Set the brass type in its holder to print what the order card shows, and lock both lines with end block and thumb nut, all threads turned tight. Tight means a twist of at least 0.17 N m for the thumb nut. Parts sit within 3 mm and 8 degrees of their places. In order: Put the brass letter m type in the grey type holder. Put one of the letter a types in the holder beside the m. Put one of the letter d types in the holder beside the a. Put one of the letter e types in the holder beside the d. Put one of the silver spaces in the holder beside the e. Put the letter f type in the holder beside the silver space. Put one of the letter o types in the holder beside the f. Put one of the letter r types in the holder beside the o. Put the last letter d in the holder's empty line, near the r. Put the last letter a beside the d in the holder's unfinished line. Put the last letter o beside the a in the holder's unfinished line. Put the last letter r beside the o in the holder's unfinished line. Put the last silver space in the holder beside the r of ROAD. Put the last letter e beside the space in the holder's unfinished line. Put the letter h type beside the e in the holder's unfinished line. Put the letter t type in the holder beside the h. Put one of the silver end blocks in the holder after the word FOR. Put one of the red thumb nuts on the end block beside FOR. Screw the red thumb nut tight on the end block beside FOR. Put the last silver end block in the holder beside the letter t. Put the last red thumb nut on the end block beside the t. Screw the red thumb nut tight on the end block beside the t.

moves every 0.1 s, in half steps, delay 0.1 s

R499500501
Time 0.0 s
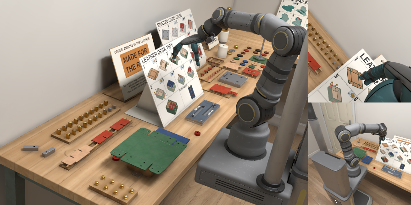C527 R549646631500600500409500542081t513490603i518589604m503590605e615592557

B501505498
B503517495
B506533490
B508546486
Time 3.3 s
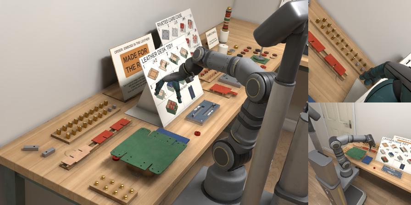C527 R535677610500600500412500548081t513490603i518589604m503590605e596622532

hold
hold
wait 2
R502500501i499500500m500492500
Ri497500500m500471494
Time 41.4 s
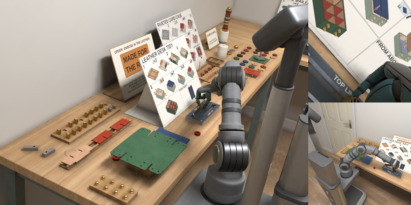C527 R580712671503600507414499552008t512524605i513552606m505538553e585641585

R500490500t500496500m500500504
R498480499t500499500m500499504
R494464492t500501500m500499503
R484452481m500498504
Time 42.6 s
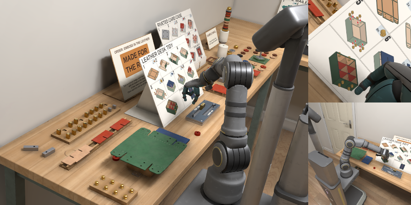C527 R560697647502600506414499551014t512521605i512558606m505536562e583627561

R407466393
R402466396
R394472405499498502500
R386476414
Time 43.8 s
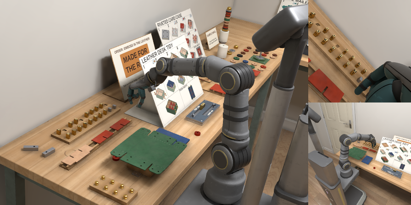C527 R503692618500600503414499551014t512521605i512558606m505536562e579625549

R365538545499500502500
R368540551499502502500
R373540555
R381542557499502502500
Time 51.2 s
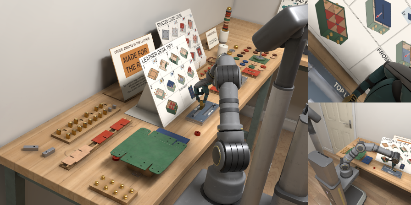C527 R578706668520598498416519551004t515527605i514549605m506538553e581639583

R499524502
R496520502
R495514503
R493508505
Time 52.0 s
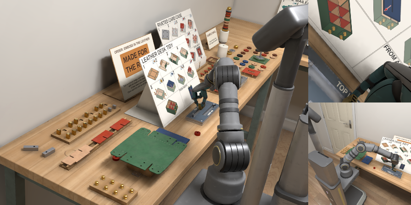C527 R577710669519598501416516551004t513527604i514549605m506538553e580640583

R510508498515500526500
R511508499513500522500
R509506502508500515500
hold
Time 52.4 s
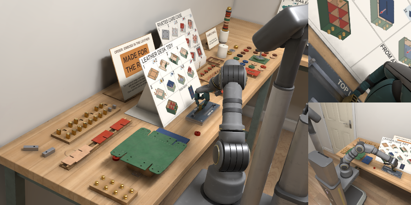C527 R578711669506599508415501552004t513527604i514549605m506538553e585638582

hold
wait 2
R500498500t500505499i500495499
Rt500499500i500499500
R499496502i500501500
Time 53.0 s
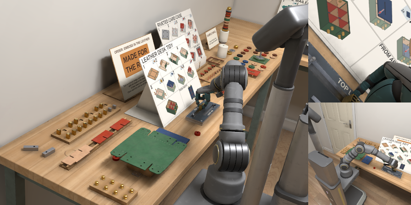C527 R579712669504599509414498552004t513527604i514549606m506538553e586638582

R499498502t500498500i500501500
Rt500498500i500502500
Rt500498500i500503500
Rt500495500i500507500m500500502
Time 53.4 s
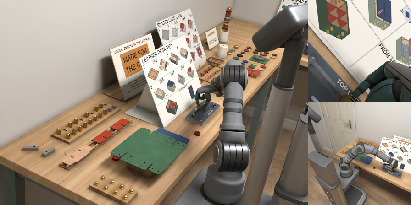C527 R579712669504599509414499552008t513524604i514551606m506538553e586638582

R498498499i499506499m500499506
R498490499t500498500m500498506
R497480497i499502500m500499506
R492466494m500500504
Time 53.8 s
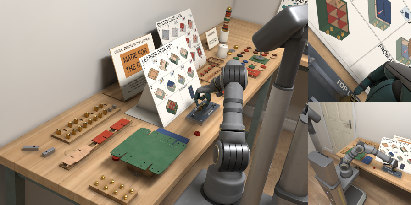C527 R579711669504599509414499552014t513520604i513557605m506536559e586638582

R482454485m500500502
R461452462501500498500m500501501
R440456438504500498500
R419462419505498497500
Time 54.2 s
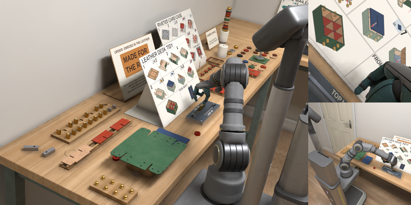C527 R575704666504599510414499552014t513521604i513558606m506536561e585635578

R410464405507498495500m500500501
R405464399507498495500
R406464394505498497500
R406462394505498497500
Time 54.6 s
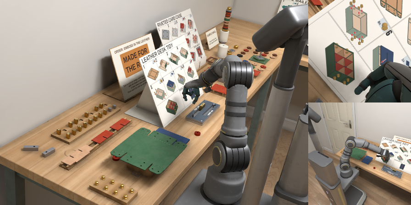C527 R561698651507599514414498551014t513521604i513558606m506536562e583627562

R406462394505498497500
R406462394505498497500
R406462394507498498500
R400466402507498498500
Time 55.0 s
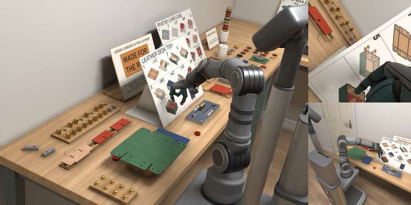C527 R546692634508598518414498550014t513521604i513558606m506536562e587624545

R392470414507500498500
R379482442505500497500
R369494473505500497500
R364510508505500497500
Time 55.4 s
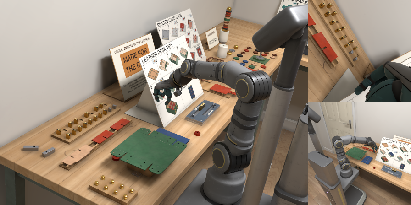C527 R529688621510597522414498550014t513521604i513558606m506536562e589624536

R365520535504500498500
R372528559504502498500
R378534573
R383540582503502500500
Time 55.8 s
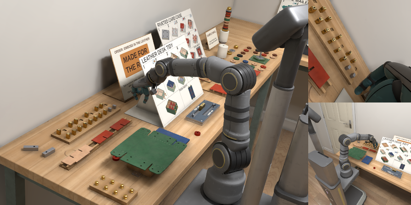C527 R508691626512596524414498550014t513521604i513558606m506536562e581624548

R391542589504502501500
R397546591
R407548589506502500500
R430556574
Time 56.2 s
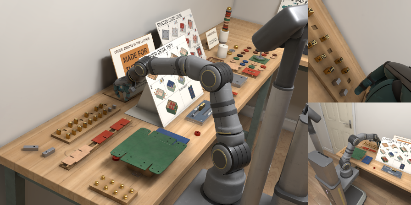C527 R490697640513596525414498551014t513521604i513558606m506536562e567632565

R457560558
R482558540
R496548526
R501530514
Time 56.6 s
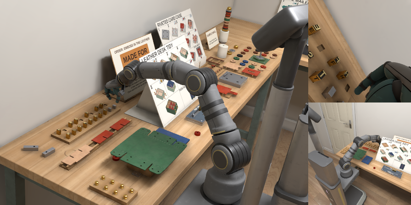C527 R482706649513596526414498552014t513521604i513558606m506536562e558642575

R502516507
hold
hold
hold
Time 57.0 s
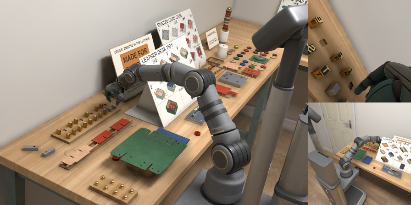C527 R483709650513595527414497552014t513521604i513558606m506536562e557643576

hold
hold
hold
R502498501
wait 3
R505518504t500502500i500496500
R506532508t499504500i500494500
R506534508i500494500
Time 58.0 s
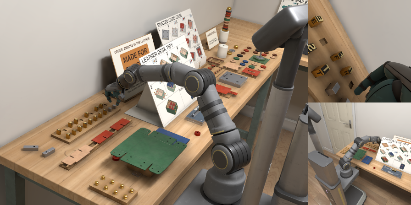C527 R483710650513595527414497552012t513522604i513556606m506536562e557643576

Rt499504500i500494500
R500508503t500504500i501494500
Rt500504500i501494500
Rt500502500i500498499
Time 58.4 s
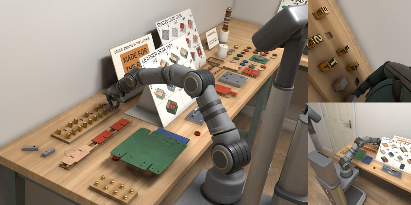C527 R483714651513595527414497552005t512526604i513550606m506537562e556644577

Rt501503499i501494498
Rt501507498i501491497m500500498
R500498500t501511497i502488496m500500497
R500488500
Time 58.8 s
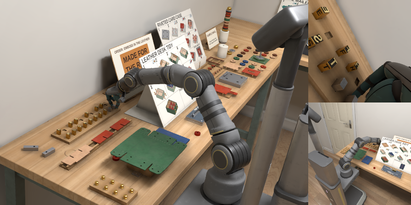C527 R483714651513595527414497552004t513526604i513549606m506537561e556645577

R500472500t501511497i502488496m500500497
R504448498
R509432492m500500497
R530430468
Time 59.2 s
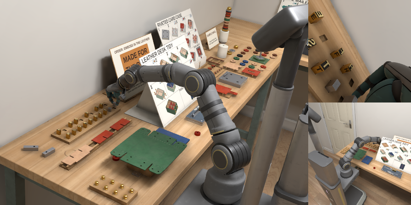C527 R484709651513595527414497552003t513526604i513548606m506537558e557644577

R555434442501502498500
R577442416503506497500m500500497
R590448403503510497500
R599456398501510496500
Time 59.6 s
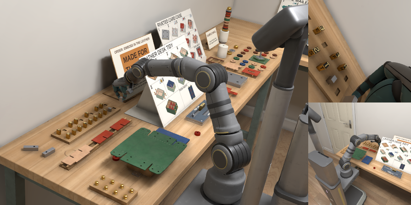C527 R492698642514595528415497553003t513526604i513548606m506537555e564635569

R605458400501508496500m500501498
R614462408
R621466419500502497500
R631476441500498497500
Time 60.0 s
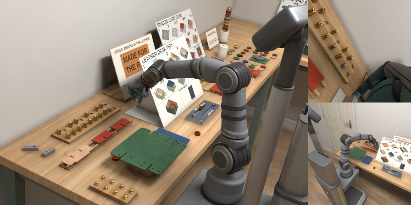C527 R509691626516594529417497556004t513526604i513548606m506538553e577625551

R638486467
R637500508500496497500
R630514544
R620526575
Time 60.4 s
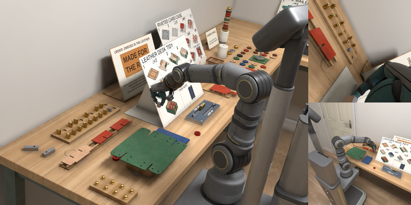C527 R531689622516594530416497555004t513526604i513548606m506538553e590624536

R611532594
R604534603500496497500
R601534609500494497500
R600534611499490492500
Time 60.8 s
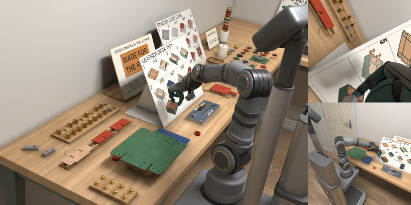C527 R548694636516594529415498553004t513526604i513548606m506538553e591624541

R599530612497490485500
R596528607494494479500
R592526602492498475500
R584524587492502478500
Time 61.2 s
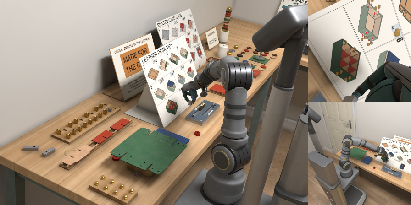C527 R565699653522594527413507550004t513526604i513548606m506538553e581626555

R570524572496502481500e478532576
R548526548498502487500
R529528527
R514522512
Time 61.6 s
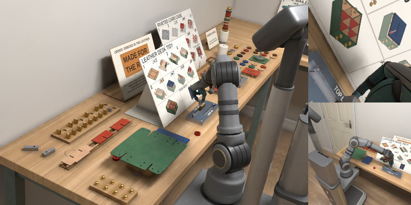C527 R576703664532592523415517550004t513526604i513548606m506538553e575631568

R505512504
hold
hold
hold
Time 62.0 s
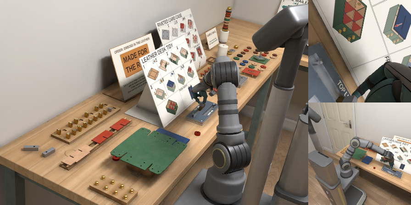C527 R577706665533592524415517550004t513526604i513548606m506538553e575632570

hold
hold
R497500500
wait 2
R497510500
R496520502497502500500
R496526502
R496526502
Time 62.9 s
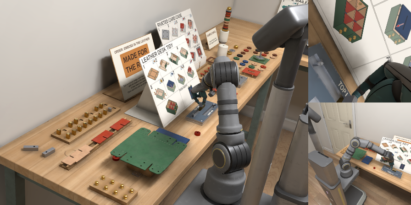C527 R577707665533592523415517550004t513526604i513548606m506538553e575632571

R496520502
R495514503
R493508505
R493504505502500501500
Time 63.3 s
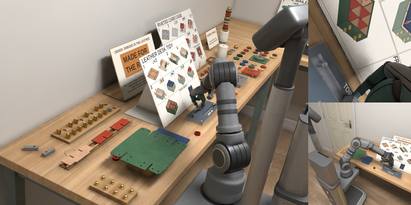C527 R576711666533592522416518551004t513526604i513548606m506538553e574633572

R497504503505500510500
R503504500510500519500
R508504499513500524500
R511504499515500526500t502512496i502491496
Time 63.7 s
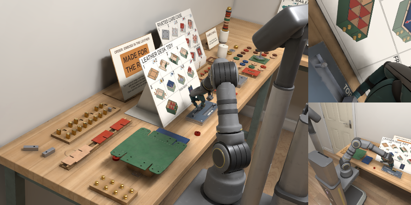C527 R575711666529593524415513551004t512526605i513547606m506538553e576633573

R510504501512500520500
R507502501508500515500
R503500503
hold
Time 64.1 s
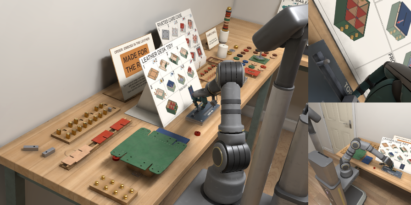C527 R577712666518594531414499552004t513526604i514548605m506538553e580632572

hold
hold
Rt501508498i500492498
R497498500t500503499i500497499
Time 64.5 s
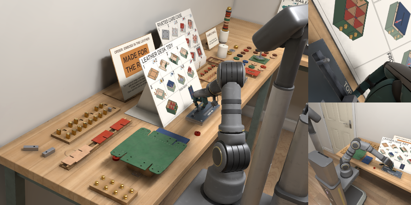C527 R577712666516594531414498551004t513527604i514548605m506538553e580632572

Rt500499500i501500500
Rt500499500i501501500
R500498500t500498500i500502500
Rt500498500i499503500
